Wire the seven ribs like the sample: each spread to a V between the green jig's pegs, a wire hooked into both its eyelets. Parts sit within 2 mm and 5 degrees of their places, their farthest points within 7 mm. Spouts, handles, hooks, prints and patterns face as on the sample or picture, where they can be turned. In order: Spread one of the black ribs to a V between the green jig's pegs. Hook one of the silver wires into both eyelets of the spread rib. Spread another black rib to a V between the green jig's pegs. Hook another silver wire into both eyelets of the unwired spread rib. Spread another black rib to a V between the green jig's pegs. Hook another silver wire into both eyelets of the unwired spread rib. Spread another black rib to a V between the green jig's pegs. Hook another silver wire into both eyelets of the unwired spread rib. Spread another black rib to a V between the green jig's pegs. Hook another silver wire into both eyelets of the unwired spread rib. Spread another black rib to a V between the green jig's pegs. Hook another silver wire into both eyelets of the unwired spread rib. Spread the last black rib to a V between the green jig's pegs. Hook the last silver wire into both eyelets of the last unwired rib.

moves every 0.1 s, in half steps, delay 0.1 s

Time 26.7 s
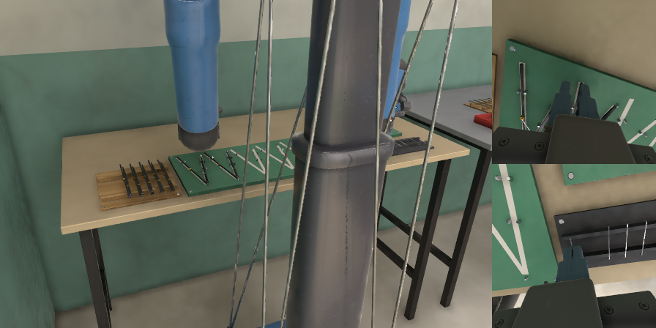C525 R614627571500600500592499540000e580587501 L464627556500600500587500550013e471584478

R402498471499488502500 L458498482500504500500
R400500470499488502500 L456500481500504500500
R401500469499486502500 L456500481500504500500
R401500469499486502500 L455500483500504500500
R400500470499488502500 L453500482
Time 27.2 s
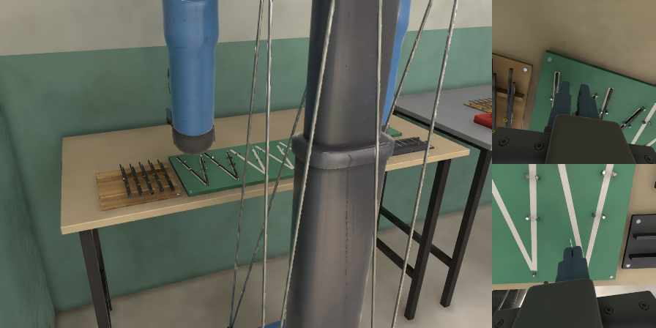C525 R588626563501600500586500550000e574588487 L452626551500600500588500547013e469585475

R400500470502488501500 L454500480499504502500
R400502470502486501500 L456500481
R400502470499486502500 L456500481500504500500
R397500472499486502500 L456500481500504500500
R397500472499486502500 L455500483
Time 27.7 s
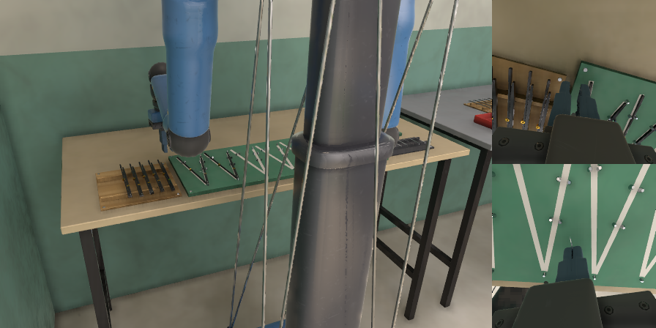C525 R557626553501600501578499562000e578588479 L438626545500600500590500544013e465585472

R400500470499488502500 L455500483500504500500
R398500470499488502500 L456500481
R397500472499486502500 L456498481499504502500
R397500472499486502500 L455498483499504502500
R397500472499488502500 L455500483500504500500
